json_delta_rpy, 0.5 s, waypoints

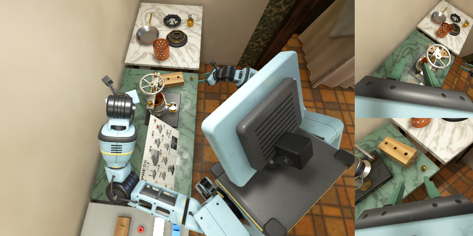R 645 -238 899, 65 26 -72, 36 -93 -1, 50. L 629 256 1202, 64 -18 -75, -28 -96 0, 46. Base. Camera 217 279 1801, 30 -22 -93, -59 -81 0

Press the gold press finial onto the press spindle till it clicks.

{"right": {"position": {"x": 64.4, "y": -21.0, "z": -63.0}, "rotation": {"roll": 0.1, "pitch": -1.0, "yaw": 2.4}}, "left": {"position": {"x": -7.2, "y": 18.2, "z": 8.6}, "rotation": {"roll": 0.0, "pitch": -0.5, "yaw": 3.5}}}
